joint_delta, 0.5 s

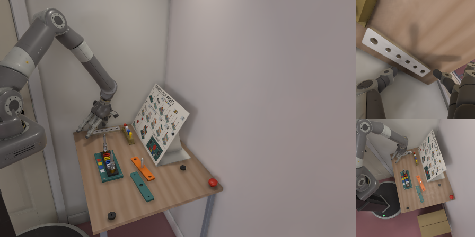R joints -23 48 -23 107 37 54 120, 547 114 828, -11 28 -95, -98 -17 6, 90, tips 0 -58 176, 30 122 159, 0 55 178, -30 125 157. Torso joints 788. Base. Camera -228 -884 1543, 77 45 -46, 54 -84 9

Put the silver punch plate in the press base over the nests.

R517513512515526474473501t500500500i500503497m500500500r500500500 B500500500
